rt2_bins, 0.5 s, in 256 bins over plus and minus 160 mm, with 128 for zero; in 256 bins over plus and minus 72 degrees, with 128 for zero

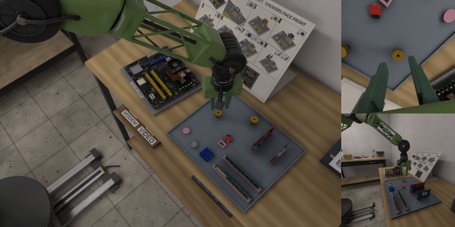R 1093 -119 71, 0 0 -100, -97 24 0, 36. Base. Camera 840 -574 850, 10 53 -84, 95 -30 -8

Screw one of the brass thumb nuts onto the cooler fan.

0 128 128 93 128 129 125 166 128 128 128
